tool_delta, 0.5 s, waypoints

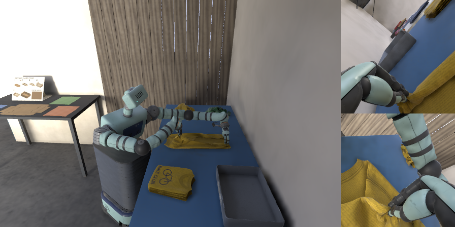R 50 760 1265, 17 98 11, 12 -13 98, 0, tips 12 34 105, 18 42 105, 2 41 105. L 387 803 1206, 6 94 -33, 0 33 94, 0, tips 11 -35 105, 18 -37 104, 3 -42 106. Base. Camera 848, -1 42 91, 100 2 0

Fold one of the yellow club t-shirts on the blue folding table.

R511532551496495501501t507537478i497477487m503489493 L500518511510500499500t507463476i497521486m502515491 B500500500
